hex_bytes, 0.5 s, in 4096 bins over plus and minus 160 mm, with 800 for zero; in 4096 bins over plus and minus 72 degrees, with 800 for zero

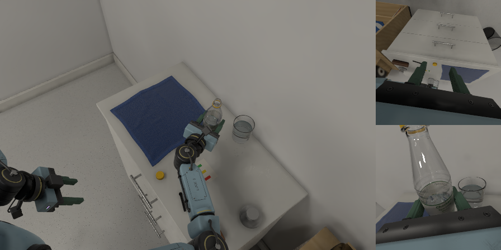R 101 873 606, 49 17 86, 86 9 -51, 58. L -322 833 316, 49 83 26, -46 0 89, 55. Camera 1006, 1 83 55, 100 -1 0

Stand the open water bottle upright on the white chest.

66C8977747EB7F8784803800800800800800800804
